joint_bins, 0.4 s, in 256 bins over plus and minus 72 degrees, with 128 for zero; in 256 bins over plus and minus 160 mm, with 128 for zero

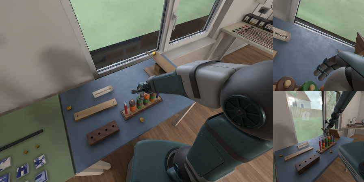R joints -28 3 138 8 19, 401 214 938, -16 14 -98, 97 22 -13, 46, tips 15 16 125, 24 78 126, 7 77 126. Torso joints 588. Base. Camera 12 183 1530, 58 8 -81, 13 -99 0

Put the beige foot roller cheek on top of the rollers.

116 127 121 133 133 189 128 125 128 128 130 128 128 131 127 128 128 128 128
